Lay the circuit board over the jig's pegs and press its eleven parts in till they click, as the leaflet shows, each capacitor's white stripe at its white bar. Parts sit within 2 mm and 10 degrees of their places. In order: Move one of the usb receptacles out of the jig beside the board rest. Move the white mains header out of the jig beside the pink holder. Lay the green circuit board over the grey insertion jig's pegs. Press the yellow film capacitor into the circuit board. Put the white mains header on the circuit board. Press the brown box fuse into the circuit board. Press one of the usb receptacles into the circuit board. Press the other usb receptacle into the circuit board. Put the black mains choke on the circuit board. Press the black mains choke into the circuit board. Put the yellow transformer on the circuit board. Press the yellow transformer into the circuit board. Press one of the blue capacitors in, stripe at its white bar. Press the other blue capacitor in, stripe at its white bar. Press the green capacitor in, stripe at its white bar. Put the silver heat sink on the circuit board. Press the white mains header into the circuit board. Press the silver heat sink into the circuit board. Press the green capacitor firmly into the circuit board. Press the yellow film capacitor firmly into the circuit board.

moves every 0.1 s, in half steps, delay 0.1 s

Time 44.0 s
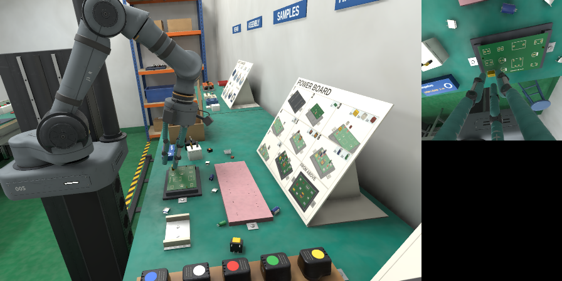C521 R460584434474596497563515424028e435479415

R550498525516440487500
R556500526516432487500
R556500528513430485500
R554500528511430484500
R554500528509430484500
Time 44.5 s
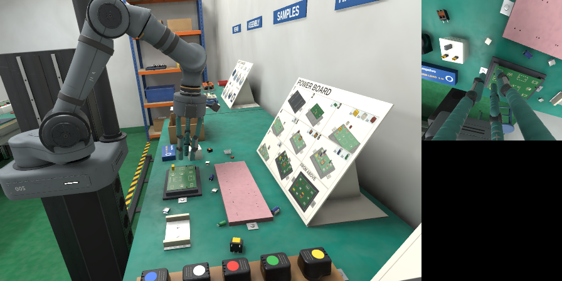C521 R474583440486599498596513474028e438481419

R554500528509432484500
R547508523505442485500
R538518517504454487500
R520526510502474491500
R509528502501490496500
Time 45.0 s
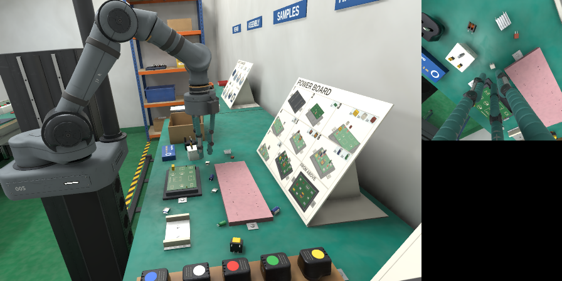C521 R486586446499600500596501527028e441484422

R500518500
hold
R500500502
hold
R500502500
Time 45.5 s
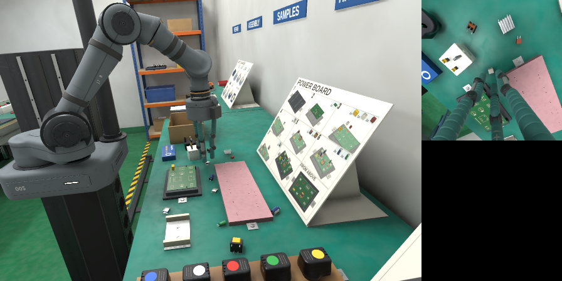C521 R486589447500600500596500529028e441485422

R500510500500496500500
R500518500500492502500
R502522500500494502500
R502522498
R500514498
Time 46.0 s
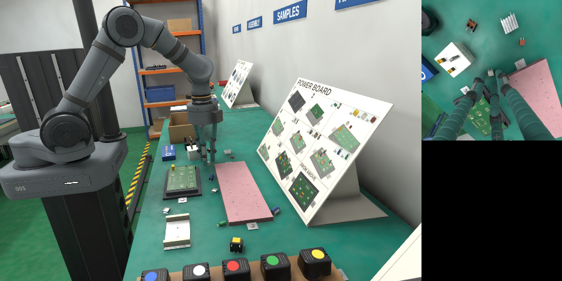C521 R486593446499600500595501532028e443487423

hold
hold
R500500500500500500487
hold
hold
hold
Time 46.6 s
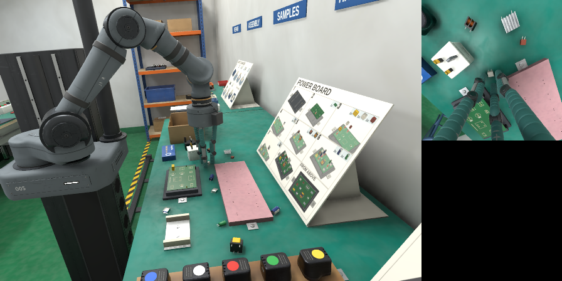C521 R486594446499600500595501532019e444487423

hold
hold
R500484500500502500500
R500470498500508502500
R500474492498526509500
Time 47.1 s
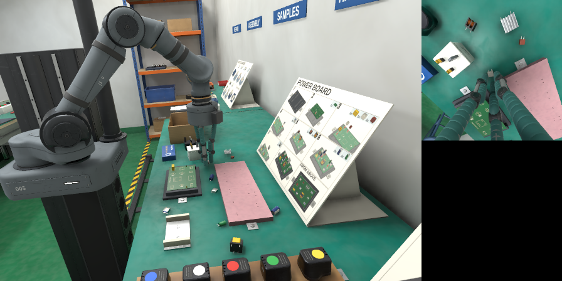C521 R486591446499600500595501530016e443486422

R503486485495546515500
R505496483492560520500
R504500481490566520500
R504500479488566521500
R504500479486568521500
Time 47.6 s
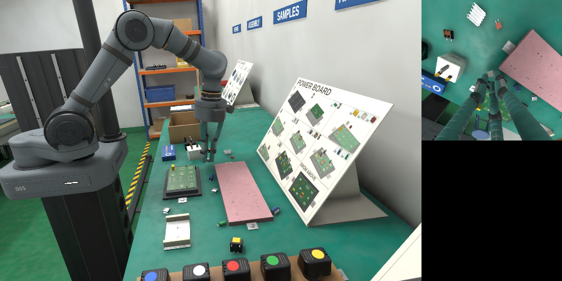C521 R487589441481598498596518477016e451490423

R506500478481566520500
R504502479479564520500
R504502481479558518500
R503502483479550516500
R502504487482536512500
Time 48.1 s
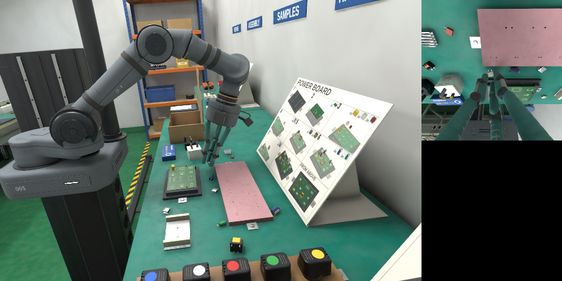C521 R488589436463593497564523426016e462499425

R500506492489522506500
R501506496494510503500
hold
hold
hold
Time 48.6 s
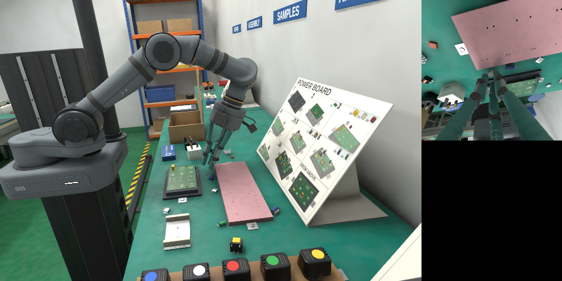C521 R488590435459591496554521419016e465502425

hold
hold
R502504500
R502510502
R506508501
R508502500500500498500
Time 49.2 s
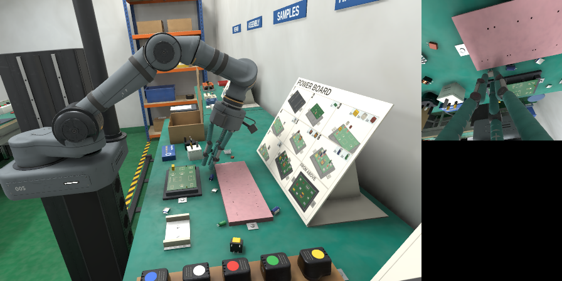C521 R489591435459591496555521419016e466503425

R506500501
hold
R504498501502500489500
R504496501502500481500
R504494499504500477500
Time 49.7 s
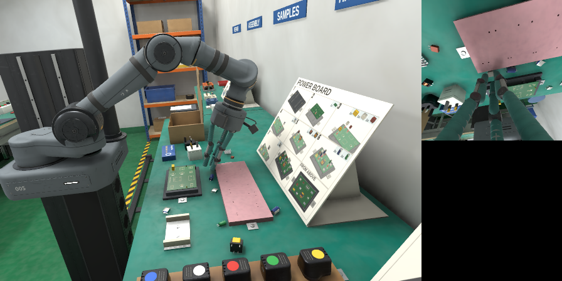C521 R490591435464593496556518419017e462499424

R506494499504500477500
R506496501503500475500
R506498501504500477500
R506498501504500477500
R506498501502500479500
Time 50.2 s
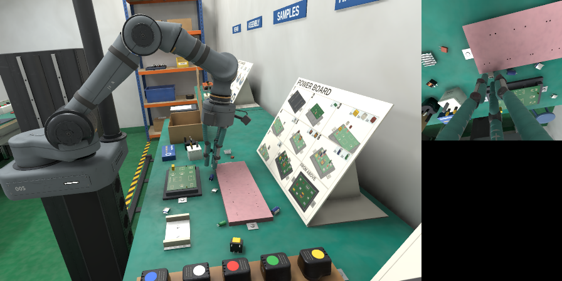C521 R491590436485599499559508419017e451490420

R504498499501502485500
R502500500
R502500500
hold
R500498500
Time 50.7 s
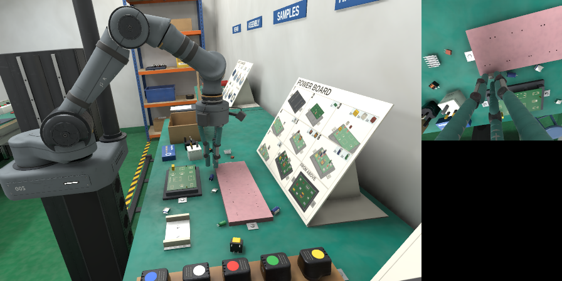C521 R492590436493600499558503419016e448487419

R498486500
R492472500500500500493
R465468497499500504500
R436472496498500511500
R424484496498500513500
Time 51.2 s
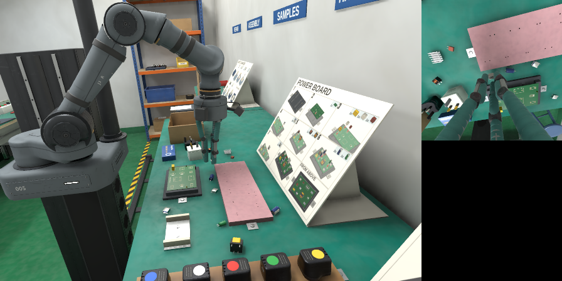C521 R487585435492600499558504419016e442483417

R424496496499500515504
R444508497498500511500
R467514496500500508500
R485510499
hold
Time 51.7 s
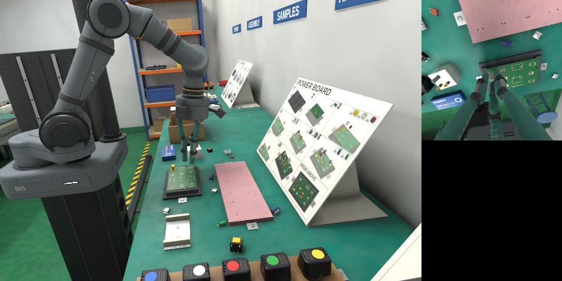C521 R472585434483599498558508419016e438481416

hold
hold
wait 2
R502504500498500500500
R502508500496500503500
R502510500
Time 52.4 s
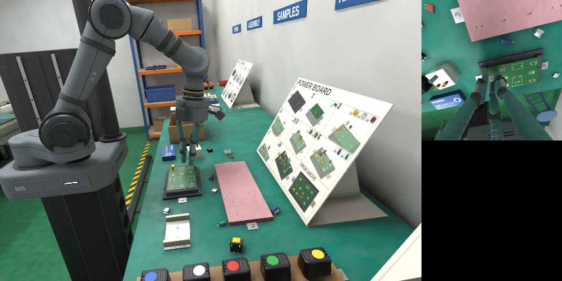C521 R472586434482598497558508419016e440482417

R502508500
R500506500
R500506500
hold
hold
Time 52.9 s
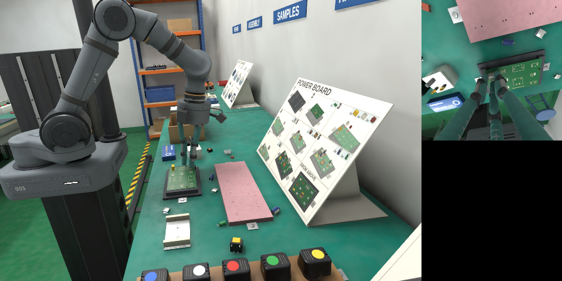C521 R473588434482598497558508419016e441483418

hold
R500504500
R500510500
R500512500
R500516500
R500516500
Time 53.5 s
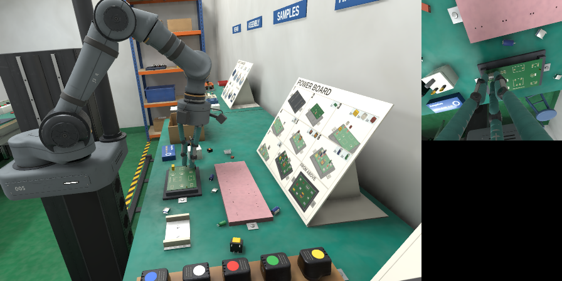C521 R473588434482598497558508419016e441483418

hold
R498506500
R498500500
R498496500
R498496500
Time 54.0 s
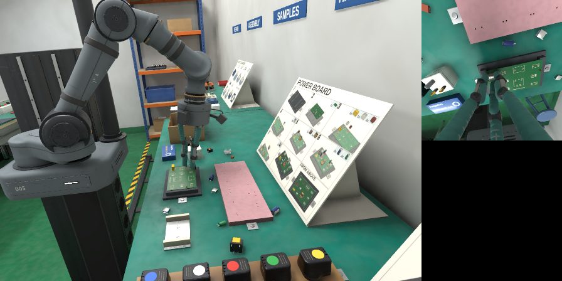C521 R473588434482598497558508419016e441483418

R498496500
hold
hold
hold
R498502500
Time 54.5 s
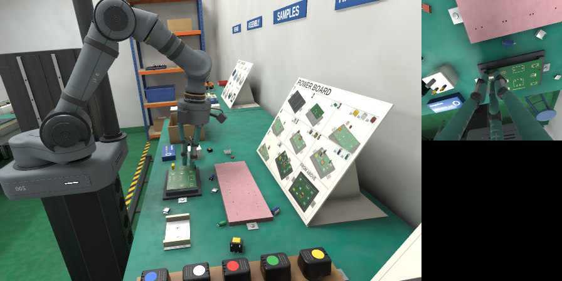C521 R473588434482598497558508419016e440482418

R498502500500500500510
R498502498500500500506
hold
hold
R502498502
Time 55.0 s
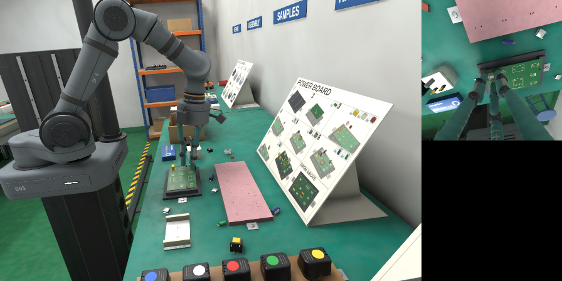C521 R473588434482598497558508419022e440482417

R507484505500496500500
R514472509502486500500
R540476527507464495500
R568490544511444492503
R584500555510430490503
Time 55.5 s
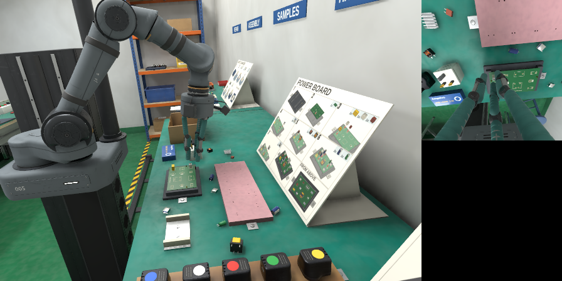C521 R481583440486599498576509436022e443484421

R589502558510424488500
R587500559509424486500
R584500555508426486500
R574508547506436487500
R558518536504452489500
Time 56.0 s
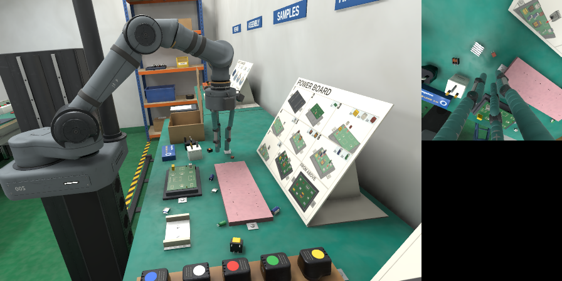C521 R503584454496600499600504497025e454493431

R534526520502474491500
R514532508501490496500
R502522502
hold
hold
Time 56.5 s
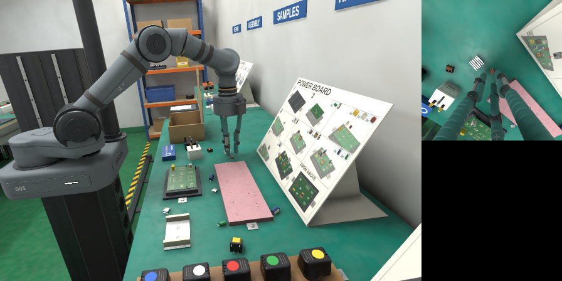C521 R508590457500600500600500510025e457497433

R500500500
R502502500
R504510497
R506518497
R506522497
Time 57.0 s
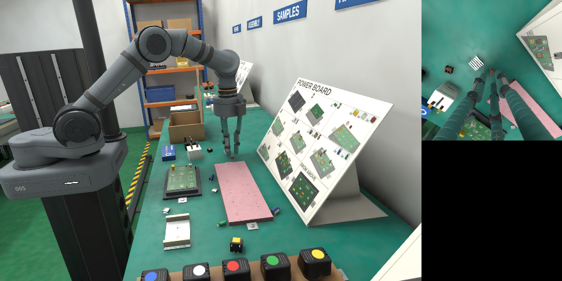C521 R508592456500600500600500510025e458498433

R504520499
R500514500
hold
hold
hold
R500500500502500500486
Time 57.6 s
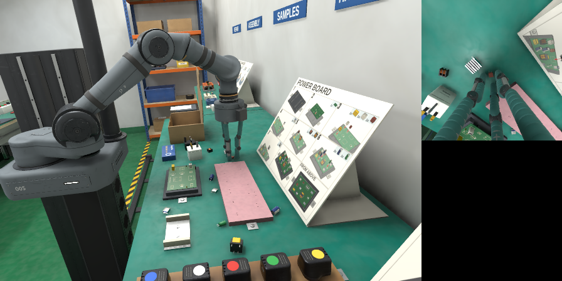C521 R508595456500600500600500510025e459499434

hold
hold
hold
hold
hold
